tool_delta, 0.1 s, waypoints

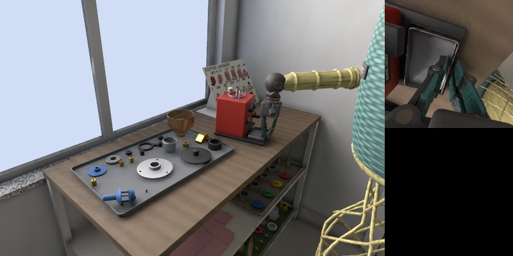R 348 504 1059, -1 100 0, 88 1 -48, 16. Base. Camera 1327, 0 42 91, 100 -1 0

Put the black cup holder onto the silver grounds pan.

R495491432500500500500 B500500500
